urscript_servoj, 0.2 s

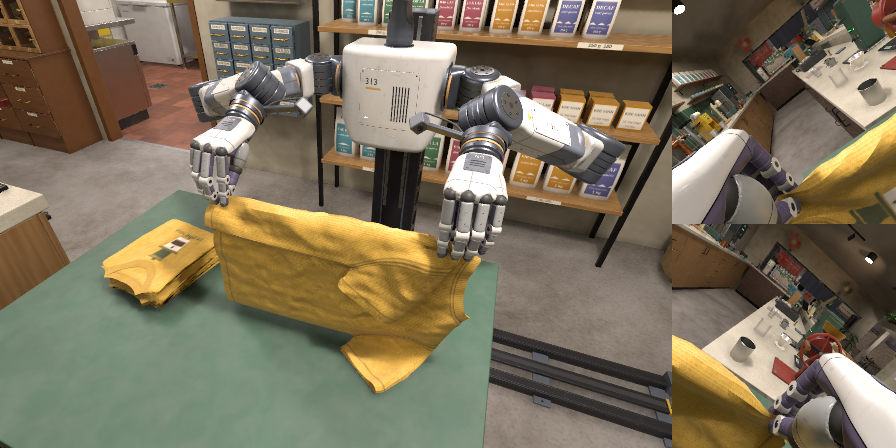R joints 86 33 -70 94 35 -74 59, 711 -124 260, 43 0 -90, 90 0 43, 0, tips 15 39 125, 22 51 126, 5 50 125, -13 47 122, -27 49 110. L joints 79 47 -59 95 41 -67 46, 711 248 260, 43 0 -90, -90 0 -43, 0, tips 16 -35 123, 21 -49 125, 3 -45 125, -12 -47 122, -27 -49 109. Torso joints 583. Base. Camera 1149 258 592, -76 -31 -58, -37 93 0
servoj([1.5072, 0.5724, -1.2158, 1.6409, 0.6145, -1.2994, 1.0264]) # right
rq_move(255) # right
set_thumb([0.015, 0.039, 0.125]) # right
set_index([0.022, 0.051, 0.126]) # right
set_middle([0.005, 0.050, 0.125]) # right
set_ring([-0.013, 0.047, 0.122]) # right
set_little([-0.027, 0.049, 0.110]) # right
servoj([1.3838, 0.8134, -1.0356, 1.6664, 0.7179, -1.1759, 0.7948]) # left
rq_move(255) # left
set_thumb([0.016, -0.035, 0.123]) # left
set_index([0.021, -0.049, 0.125]) # left
set_middle([0.003, -0.045, 0.125]) # left
set_ring([-0.012, -0.047, 0.122]) # left
set_little([-0.027, -0.049, 0.109]) # left
set_torso([0.583])
set_base([0.000, 0.000, 0.0000])

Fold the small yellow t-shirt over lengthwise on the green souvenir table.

servoj([1.4708, 0.6130, -1.2313, 1.7417, 0.5839, -1.3250, 1.0842]) # right
rq_move(254) # right
set_thumb([0.022, 0.086, 0.097]) # right
set_index([0.018, 0.023, 0.111]) # right
set_middle([0.005, 0.038, 0.119]) # right
set_ring([-0.013, 0.047, 0.121]) # right
set_little([-0.027, 0.050, 0.110]) # right
servoj([1.3418, 0.8744, -1.0540, 1.7685, 0.6955, -1.1729, 0.8588]) # left
set_thumb([0.021, -0.074, 0.101]) # left
set_index([0.018, -0.024, 0.111]) # left
set_middle([0.006, -0.034, 0.118]) # left
